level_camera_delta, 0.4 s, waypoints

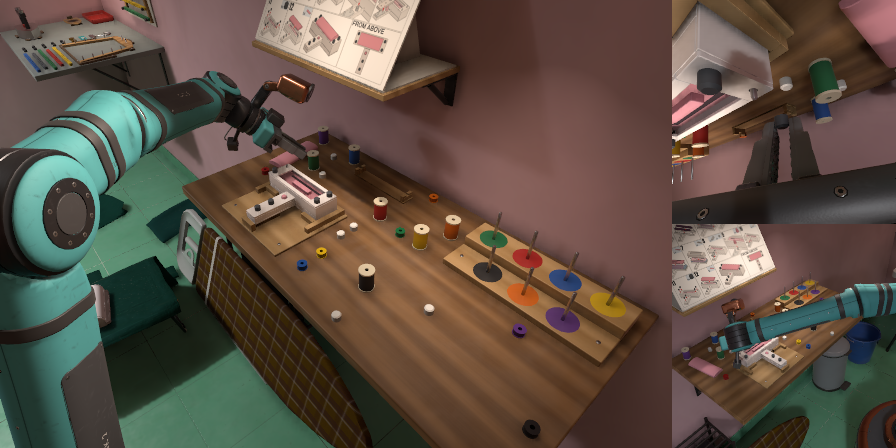R -99 503 894, 73 67 13, -19 1 98, 12. Camera 588, -2 63 78, 100 3 0

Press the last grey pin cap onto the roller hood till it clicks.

R467498479500482502488
